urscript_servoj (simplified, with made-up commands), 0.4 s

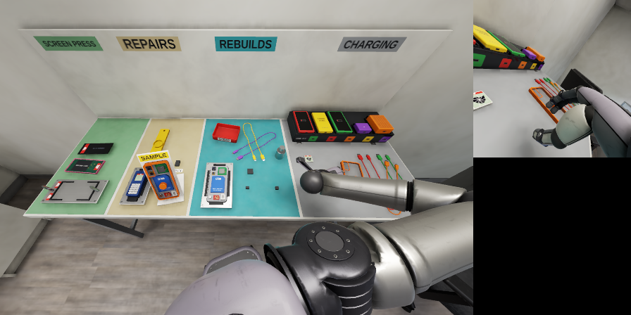R joints 52 106 88 135 19 94 -26, 276 -473 71, 25 -37 -90, -17 -93 33, 38, tips 13 14 104, 20 65 105, 6 64 105, -9 34 55. Torso joints 805. Base. Head -21 55. Camera 117 -28 627, 54 -20 -82, -35 -94 0
servoj([0.9080, 1.8434, 1.5276, 2.3619, 0.3263, 1.6427, -0.4549])
rq_move(135)
set_thumb([0.013, 0.014, 0.104])
set_index([0.020, 0.065, 0.105])
set_middle([0.006, 0.064, 0.105])
set_ring([-0.009, 0.034, 0.055])
set_torso([0.805])
set_base([0.000, 0.000, 0.0000])
set_head([-0.3617, 0.9584])

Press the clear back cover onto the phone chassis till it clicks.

servoj([0.7217, 2.1642, 1.6030, 2.1602, 0.3038, 0.7816, -1.0397])
set_index([0.020, 0.064, 0.105])
set_middle([0.005, 0.065, 0.105])
set_ring([-0.008, 0.034, 0.055])
